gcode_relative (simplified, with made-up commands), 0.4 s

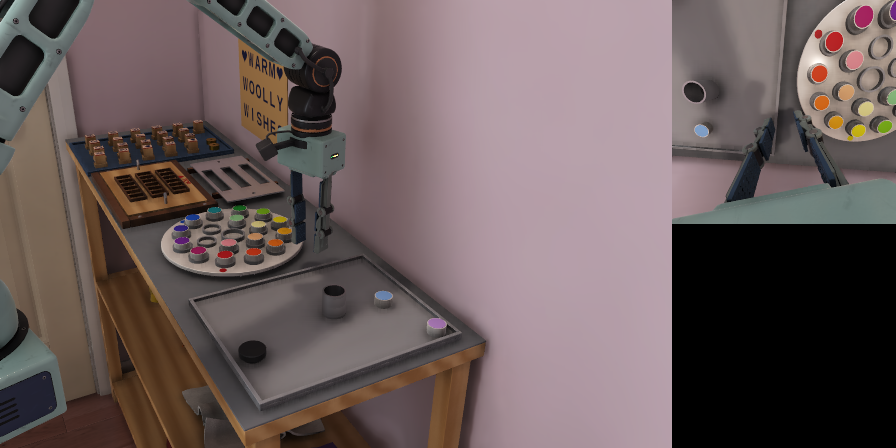R 566 -6 67, 0 1 -100, -11 99 1, 36. Camera -102 -724 568, 64 63 -44, 71 -70 3

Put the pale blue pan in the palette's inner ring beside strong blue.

G91 G1 X2.7 Y-90.5 Z-0.2
